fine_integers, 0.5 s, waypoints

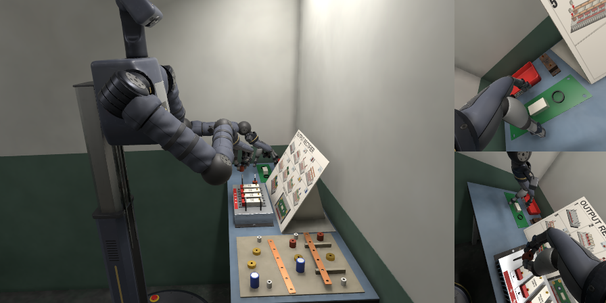R 387 178 991, 0 0 -100, 74 67 -1, 14, tips 15 32 124, 24 60 126, 7 62 125, -10 43 56, -22 42 51. L 515 434 898, 0 0 -100, -100 -3 0, 94, tips 15 8 124, 24 -101 125, 6 -101 125, -10 -40 66, -22 -39 60. Base. Camera 369 -1039 1475, -3 95 -32, 100 2 -4
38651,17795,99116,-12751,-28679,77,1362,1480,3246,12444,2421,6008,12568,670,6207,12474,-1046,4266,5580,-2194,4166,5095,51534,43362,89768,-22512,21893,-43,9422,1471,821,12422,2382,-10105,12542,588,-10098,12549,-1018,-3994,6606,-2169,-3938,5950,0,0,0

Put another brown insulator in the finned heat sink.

38921,18059,99069,-12749,-28696,-14,0,1780,4746,11944,2282,5310,12356,629,5558,12213,-1069,4293,5545,-2083,3988,5244,51506,43277,89821,-22560,21918,-81,9416,1458,823,12427,2378,-10100,12544,583,-10173,12546,-1033,-4100,6456,-2121,-3945,5930,1,1,-14
